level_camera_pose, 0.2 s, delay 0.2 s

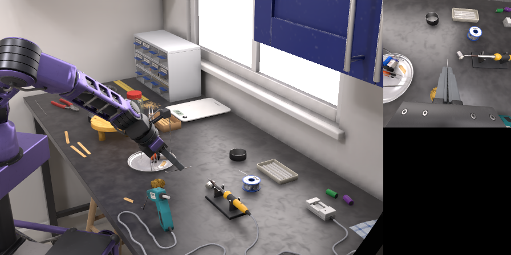R -54 722 1384, 56 78 27, 43 0 -90, 1. Camera 792, -1 40 92, 100 2 0
R487681596556578527543500410001

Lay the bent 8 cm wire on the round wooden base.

R476660606557578525541500409000
